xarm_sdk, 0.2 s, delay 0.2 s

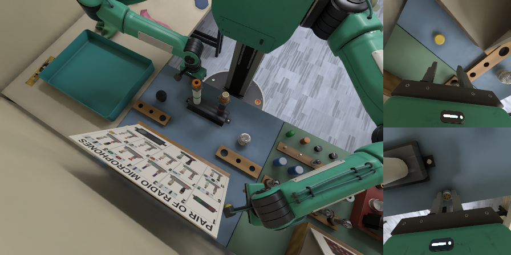R 338 -126 24, 1 -1 -100, 0 -100 1, 23. L 680 314 92, -1 0 -100, -83 -55 1, 50. Base. Camera 735 149 745, -26 -21 -94, -54 84 -4
right.set_servo_cartesian([337.8, -125.6, 23.6, 179.5, -0.6, -0.3])
right.set_gripper_position(175)
left.set_servo_cartesian([680.0, 313.9, 92.2, 179.4, 0.1, -56.4])
left.set_gripper_position(389)
base.move(0.0, 0.0, 0.0)

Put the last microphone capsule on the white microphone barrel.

right.set_servo_cartesian([338.1, -126.1, 23.0, 179.5, -0.5, -0.3])
right.set_gripper_position(0)
left.set_servo_cartesian([734.8, 285.0, 58.4, 179.0, -3.0, -66.3])
base.move(0.3, -0.1, 0.0)
